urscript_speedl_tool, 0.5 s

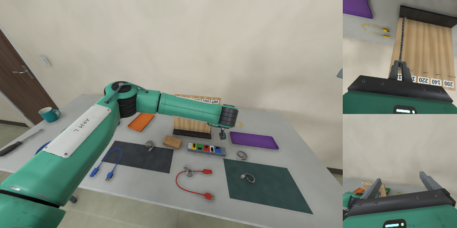R 450 94 270, -5 7 100, 99 -14 6, 110. L 231 411 509, 14 58 80, -98 0 18, 11. Base. Head 5 39. Camera 645, 0 63 78, 100 0 0

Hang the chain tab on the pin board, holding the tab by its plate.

speedl(in_tool([0.000, 0.000, 0.000, 0.00, 0.00, 0.00]), a=5) # right
rq_move(0) # right
speedl(in_tool([-0.011, 0.000, 0.015, 0.00, 0.00, 0.00]), a=5) # left
rq_move(255) # left
set_base([0.000, 0.000, 0.000])
set_head([0.00, 0.00])
